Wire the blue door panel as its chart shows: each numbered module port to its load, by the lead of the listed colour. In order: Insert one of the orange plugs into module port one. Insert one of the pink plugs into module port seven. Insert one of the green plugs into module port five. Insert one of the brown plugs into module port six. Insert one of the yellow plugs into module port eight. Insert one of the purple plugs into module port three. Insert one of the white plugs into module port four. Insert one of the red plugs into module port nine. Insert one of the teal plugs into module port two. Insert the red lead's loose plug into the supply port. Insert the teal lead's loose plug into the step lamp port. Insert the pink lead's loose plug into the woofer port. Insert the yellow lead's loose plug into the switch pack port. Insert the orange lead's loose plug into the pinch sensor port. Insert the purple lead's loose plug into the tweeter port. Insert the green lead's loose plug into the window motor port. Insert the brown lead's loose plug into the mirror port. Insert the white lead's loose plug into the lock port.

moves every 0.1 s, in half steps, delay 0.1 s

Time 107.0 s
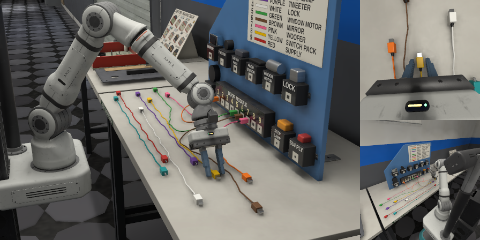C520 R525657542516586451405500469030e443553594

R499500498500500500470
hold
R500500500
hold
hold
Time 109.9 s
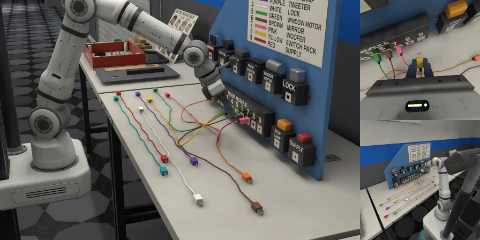C520 R543632599551586503508499400017e428544607

R528550522500472500500
R525550518500476500500
R520540511500482500500
R512526505502488499500
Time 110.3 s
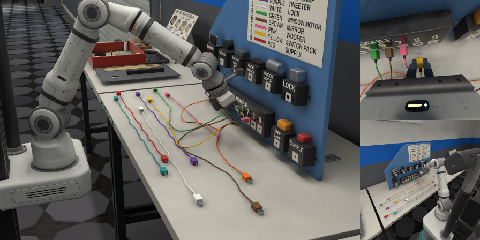C520 R550643604549586514528500404017e439549606

R504512501
hold
hold
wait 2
R516496504498500499500
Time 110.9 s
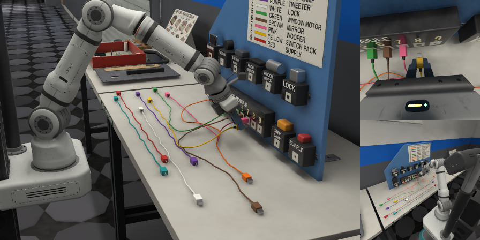C520 R550645604549586516530500405017e440550605

R529496507
R531498508
R524498506
R520498507
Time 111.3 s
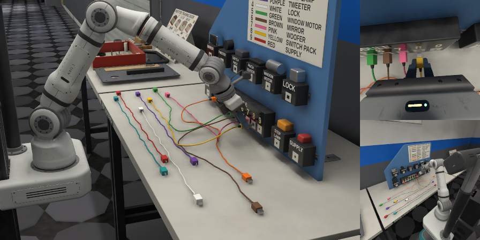C520 R555644605549586515530499405017e443552606

R520498507
R520500507
R518500506
R518500506
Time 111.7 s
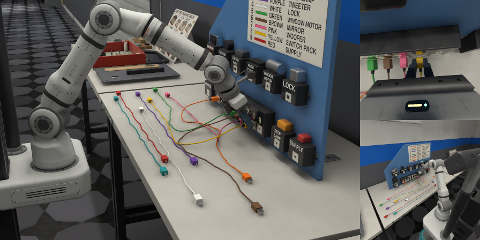C520 R558644606548586515530499405017e446553606

hold
R507500504
R504500501
R500500500
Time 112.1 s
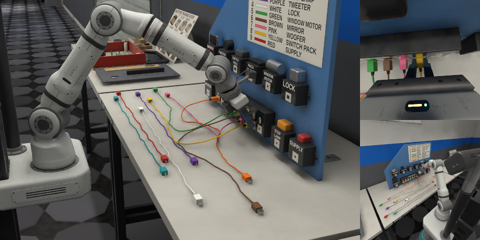C520 R559644606548586515530499405017e447554606

R496500499
hold
hold
R498498501500500500500
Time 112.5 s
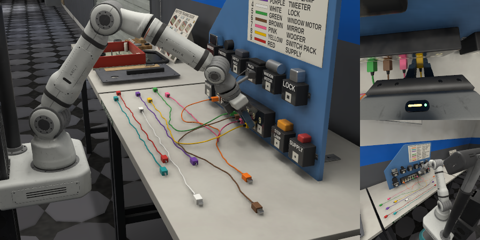C520 R559644606550586515530499405017e446553606

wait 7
R500498500500500500513
hold
hold
hold
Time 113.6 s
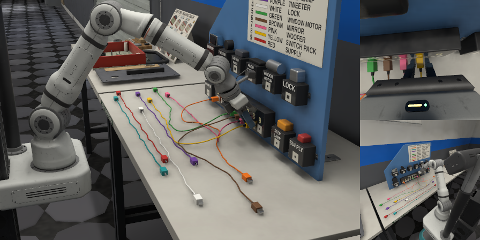C520 R559644606550586515530499405029e446553606

hold
R493490498500504500500
R486474493501510502500
R475452490501518502500
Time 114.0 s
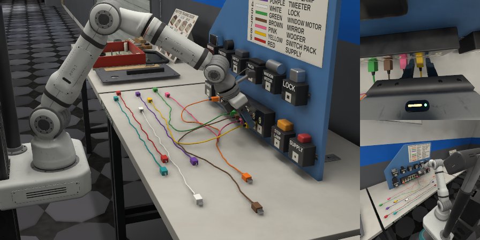C520 R557642605550586513527499404030e444552606

R467436486500528500500
R461432479500534500500
R460438473500536500500
R459452469500538500500
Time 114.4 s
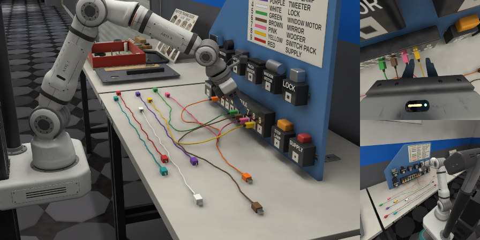C520 R551630602551586503507499400030e435547608

R456462468500538500500
R453476463501538502500
R453488456501538502500
R453500454500536500500
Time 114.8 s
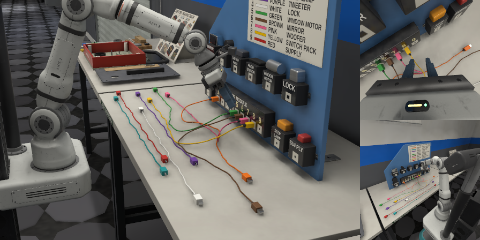C520 R541623594550586489479500402030e425543609

R452510452500536500500
R450514451500538500500
R450516451500538500500
R450516451500538500500
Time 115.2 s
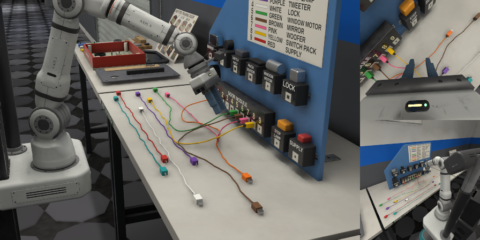C520 R531625584546586476453500412030e419541608

R449518449501538502500
R450518451501538502500
R451518453500536500500
R454524458498536501500
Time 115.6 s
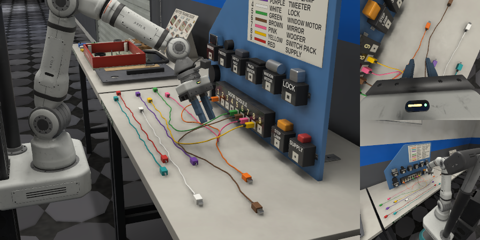C520 R519629572536586463428500430030e414539607

R462534465498534501500
R472544472500534500500
R478550479500532500500
R484556486501530502500
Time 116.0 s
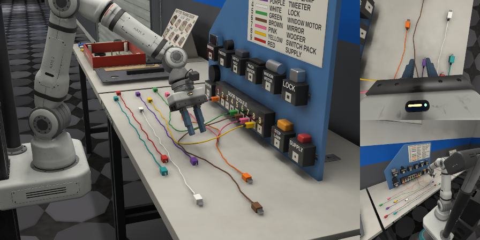C520 R512636566527586456415500448030e416540607

R487562491501528502500
R493558496500524500500
R496546499500518500500
R498528501500510500500
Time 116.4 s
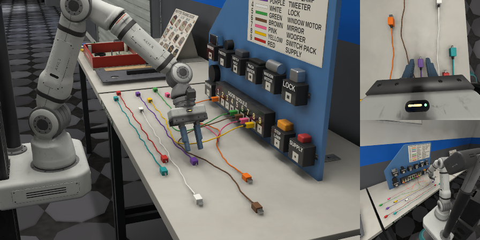C520 R510649564518586452406500465030e425543605

R500512500500504500500
hold
hold
hold
R500512500
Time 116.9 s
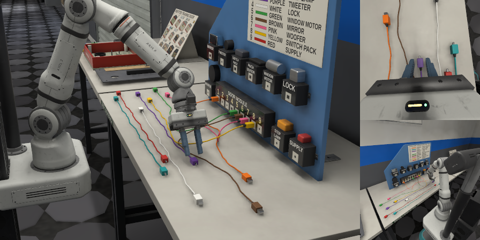C520 R510651564516586451405499468030e428544605

R500526500
R500532500
R500526500
R498514501
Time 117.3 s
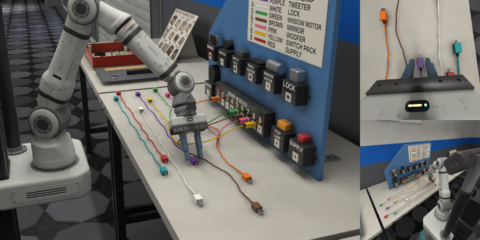C520 R510656564516586451405499468030e431545605

hold
hold
hold
R500500500500500500470
hold
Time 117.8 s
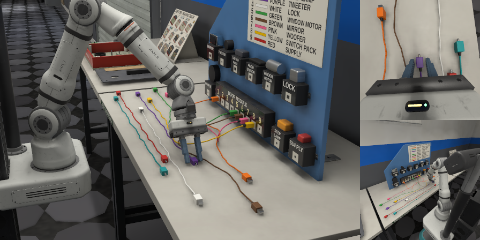C520 R510658564516586451405500468030e432546605

hold
hold
hold
hold
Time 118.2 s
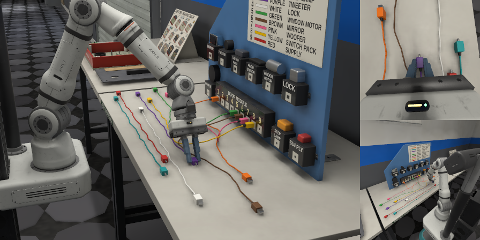C520 R510658564516586451405500468017e432546605

R500496500500498500500
R502478499500492500500
R502456501500486500500
R505434513499476498500
R509424527500468500500
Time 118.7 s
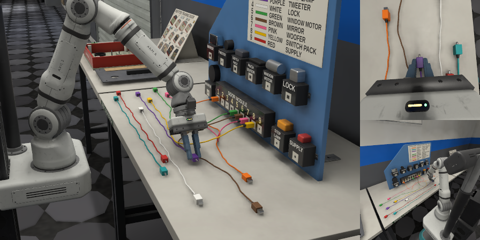C520 R510651565520586453408500461017e425543606

R512432545500464500500
R516450560500462500500
R520470575500460500500
R523486587500460500500
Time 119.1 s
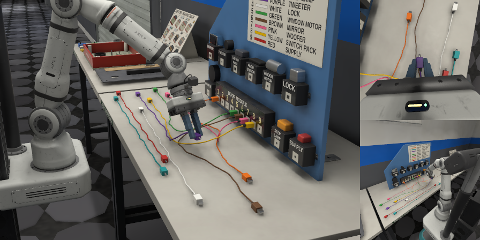C520 R513639573531586458420500440017e416540608

R525494595500462500500
R525498597502462499500
R523500597502460499500
R523500597502460499500
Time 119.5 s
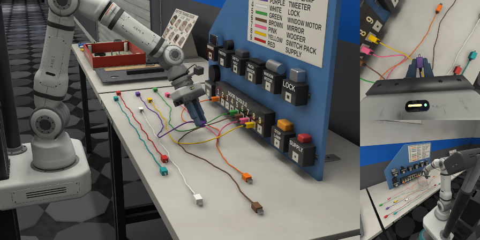C520 R518637593541586469440499420017e414539611

R524498599500460500500
R524498599500460500500
R522500600502460499500
R522500600502462499500
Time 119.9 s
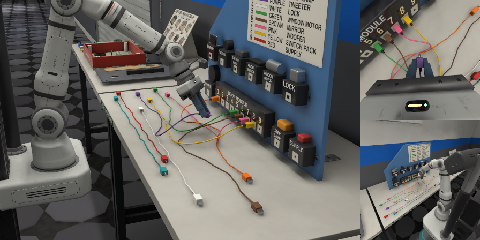C520 R523637617549586484470499405017e415540615

R522498600500462500500
R522498600500460500500
R519500598502460501500
R521502596502462501500
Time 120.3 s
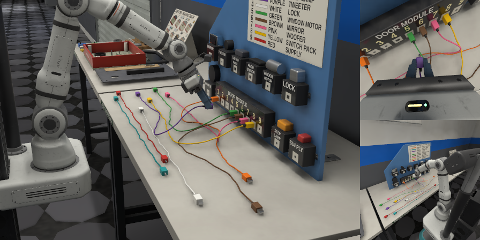C520 R527637636552586496495499400017e418541618

R524514585502462499500
R528526567502466499500
R525534541500474500500
R520534520500482500500
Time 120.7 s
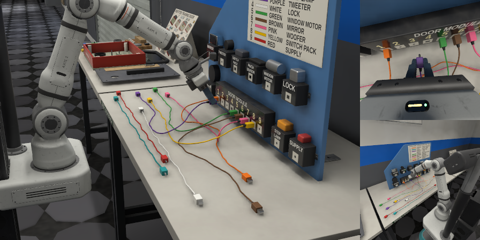C520 R532639654550586511522500403017e425543623

R510522506
hold
hold
hold
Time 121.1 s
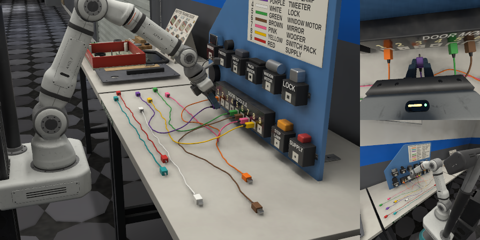C520 R535644657549586515530500405017e430545624

hold
R513500501
R526500504499498498500
R528500505
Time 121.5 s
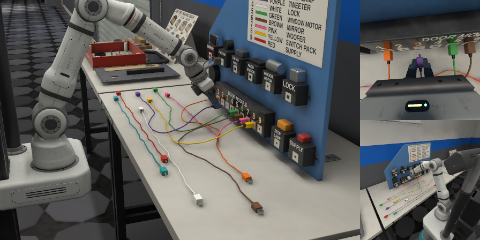C520 R536644657549586515530500405017e431546624

R520498507
R516498506
R516500506
R516498506
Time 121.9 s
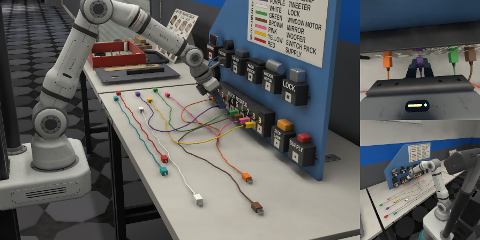C520 R540644658549586515531499405017e434548625

R518498506
R518500506
hold
R507498502
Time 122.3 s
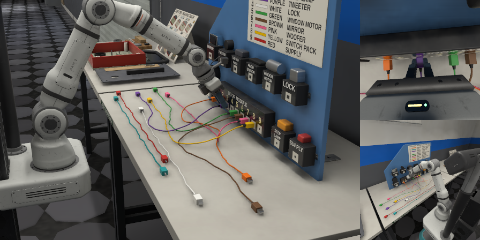C520 R542644658548586515531499405017e436548626

R502498501
R500498500
R496498499
hold
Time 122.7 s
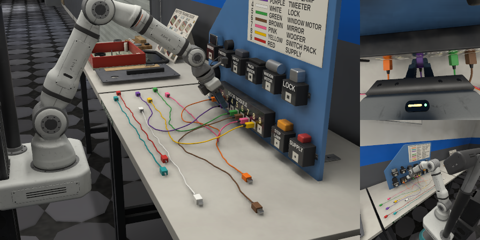C520 R542644658549586515531499405017e435548625

hold
R498498501
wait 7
R500498500500500500513
hold
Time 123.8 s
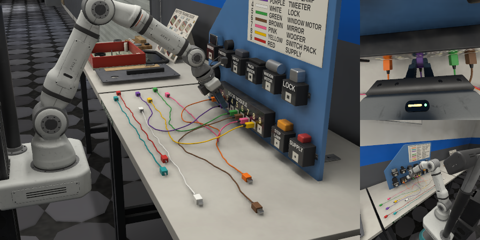C520 R542644658549586515531499405018e435548625

hold
hold
hold
R491488498500496500500
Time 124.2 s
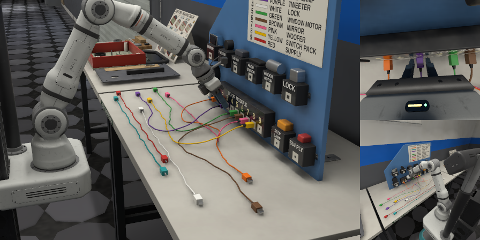C520 R542644658549586515531499405030e435548625

R481470497500490500500
R467450498500480500500
R455436501500470500500
R444438508500464500500
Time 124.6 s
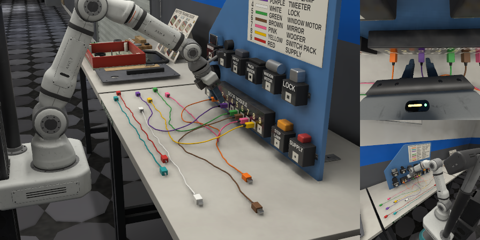C520 R535635658547586522544499410030e427544622

R434454515500462500500
R428476525500460500500
R422492533501460502500
R419506538501460502500
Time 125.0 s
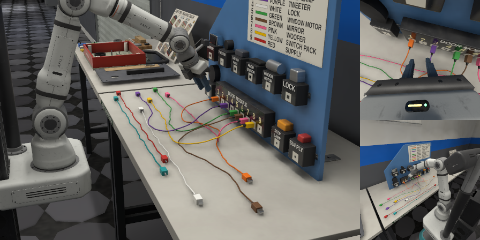C520 R522628662540585533565499424030e418541619

R417512540500462500500
R416514541500462500500
R416512541500460500500
R416514541501460502500
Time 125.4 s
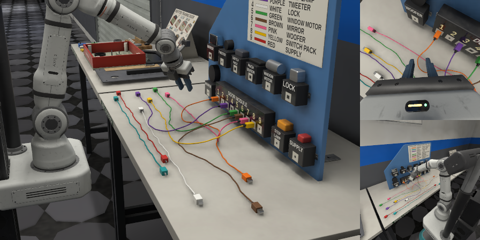C520 R504631670529586543584499445030e409539618

R416514541501460502500
R416514541500462500500
R415512539500462500500
R415514539501460502500
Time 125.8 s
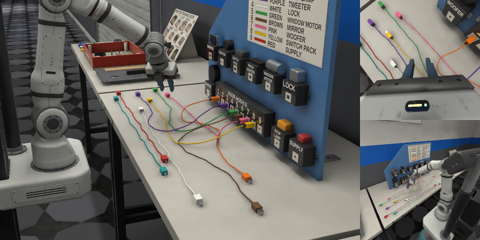C520 R486634679516586549596499472030e403538617

R415514539501460502500
R420518535500462500500
R430526531500464500500
R446540522501464502500
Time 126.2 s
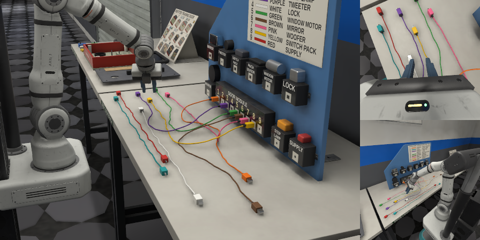C520 R468637687501586552600499500030e400537616

R463554516501466502500
R477558508500474500500
R488550503500480500500
R496532499500488500500
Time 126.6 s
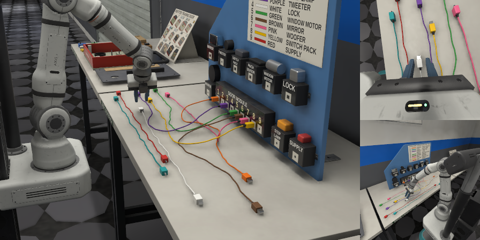C520 R461648690489586550597499522030e406538621

R500514500
hold
hold
hold
R499512498
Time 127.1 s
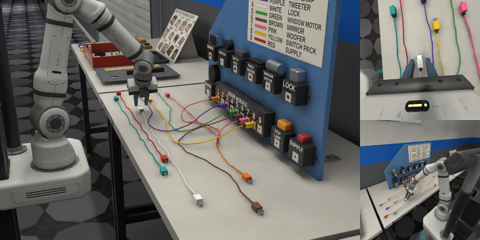C520 R460651690487586550597499526030e409539623

R498526499500498500500
R499530498
R500526500
R500514500
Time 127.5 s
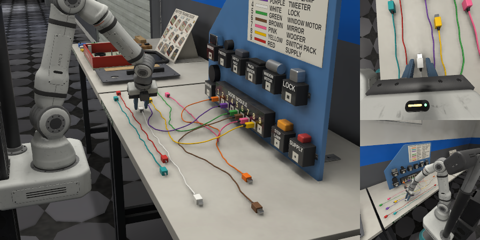C520 R460656689487586550596500527030e413540625

hold
hold
R499500498498500501470
hold
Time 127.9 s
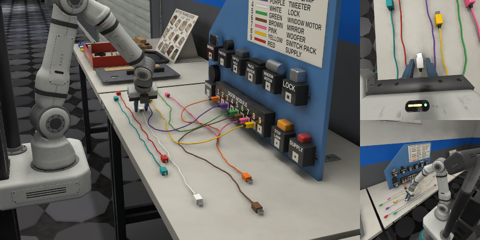C520 R460657689486586549596500527030e413540626

hold
hold
hold
hold
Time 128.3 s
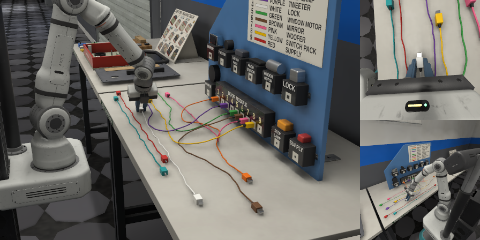C520 R460658689486586549596500527017e413540626

R500496500500502500500
R502480501500506500500
R504462499502512499500
R513444493502522499500
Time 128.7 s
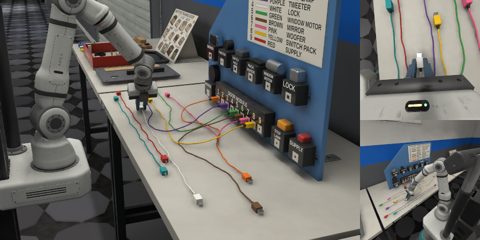C520 R460655689488586550597500524017e412540625

R525436483501530502500
R542444472501534502500
R559458464500536500500
R569472457500536500500
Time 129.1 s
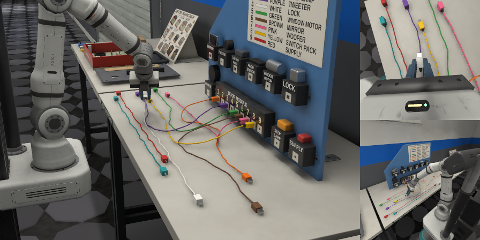C520 R467643685499585552600500501017e403538618

R572478452500536500500
R574482450498538501500
R574482450498538499500
R574482452499536498500
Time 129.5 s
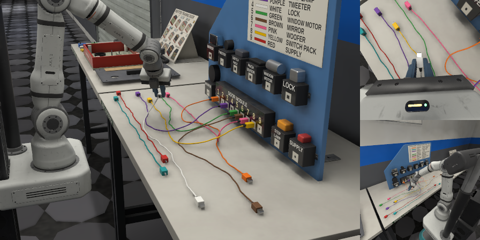C520 R483638675513586550597501474017e403537616

R574482450500536500500
R574482450500538500500
R574480450499538498500
R571480448499536498500
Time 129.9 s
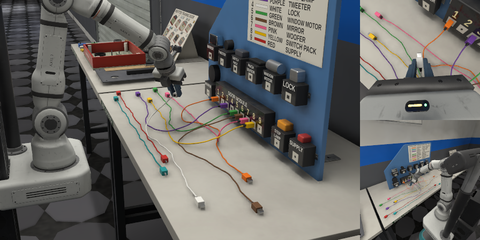C520 R499634664526586545586501449017e406538616

R571482448500536500500
R571482448498536501500
R572484450498536501500
R567494456499536498500
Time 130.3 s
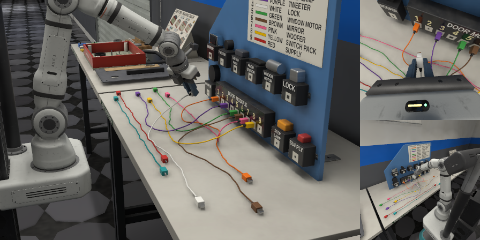C520 R515630653537586536569500428017e410539616

R565506462499534498500
R557520475500532500500
R553534482500532500500
R547546490499530498500
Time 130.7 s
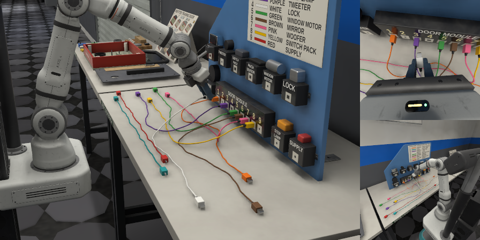C520 R530634646545586524546501411017e421542617

R540552496499526498500
R531548500500520500500
R521538503500516500500
R509520502
